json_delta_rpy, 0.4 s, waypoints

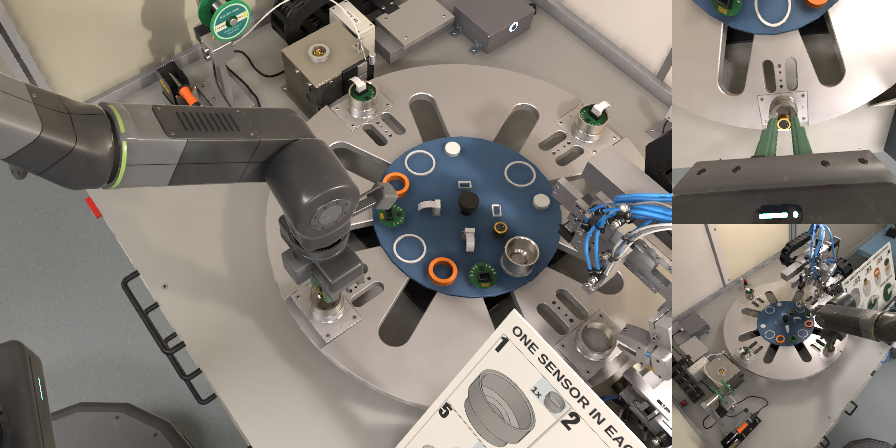R 583 3 70, 0 -1 -100, 25 -97 1, 18. Base. Camera 479 -371 877, 16 48 -86, 93 -36 -3

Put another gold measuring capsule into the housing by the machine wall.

{"arm": {"position": {"x": -0.9, "y": 0.3, "z": -3.0}, "rotation": {"roll": 0.4, "pitch": 0.2, "yaw": 0.5}, "grip": 0.00}, "base": {"forward": 0.1, "left": -0.1, "turn_left": 0.0}}
